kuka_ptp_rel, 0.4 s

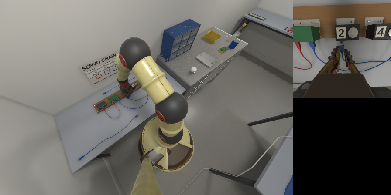R joints -5 16 40 96 0 28 1, 531 46 868, 0 0 -100, 8 -100 0, 14. Torso joints 255. Base. Camera 32 157 1728, 39 -26 -88, -55 -84 0

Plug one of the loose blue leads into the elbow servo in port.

PTP_REL {A1 0.17, A2 1.21, A3 -0.60, A4 -1.64, A5 0.71, A6 0.88, A7 -0.79}
GRIP(0.0)
